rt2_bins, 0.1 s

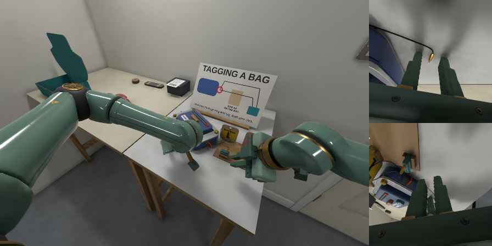R 506 -9 82, 29 47 -83, -91 -13 -39, 12. L 531 218 18, 40 40 -83, -70 72 0, 27. Base. Head 23 39. Camera 206 34 447, 71 31 -63, 40 -92 0

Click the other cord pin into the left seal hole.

0 128 128 128 128 128 128 227 128 128 127 128 128 128 193 128 128 128 128 128
